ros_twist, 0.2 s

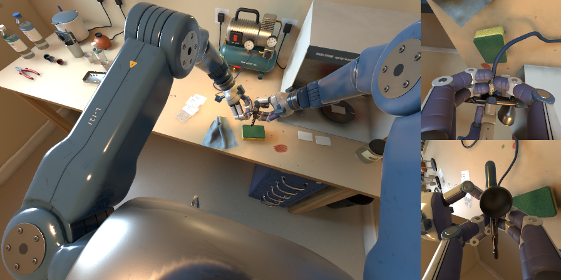R 611 -2 145, 14 66 -74, -10 -73 -67, 1, tips 0 -6 143, 12 12 146, -12 12 147. L 608 22 114, -11 -64 -76, 99 -6 -9, 1, tips 0 11 130, 12 -5 131, -12 -9 132. Camera 142 21 676, 48 16 -86, 32 -95 -1

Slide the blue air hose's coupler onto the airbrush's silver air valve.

right_twist: {linear: {x: 0.000, y: 0.000, z: 0.000}, angular: {x: 0.00, y: 0.00, z: 0.00}}
right_gripper: {position: 0.000}
right_thumb: {thumb_x: 0.000, thumb_y: 0.000, thumb_z: 0.000}
right_index: {index_x: 0.000, index_y: 0.000, index_z: 0.000}
right_middle: {middle_x: 0.000, middle_y: 0.000, middle_z: 0.000}
left_twist: {linear: {x: -0.001, y: -0.004, z: 0.004}, angular: {x: -0.04, y: -0.01, z: 0.00}}
left_gripper: {position: 0.000}
left_thumb: {thumb_x: 0.000, thumb_y: 0.000, thumb_z: 0.000}
left_index: {index_x: 0.000, index_y: 0.000, index_z: 0.000}
left_middle: {middle_x: 0.000, middle_y: 0.000, middle_z: 0.000}
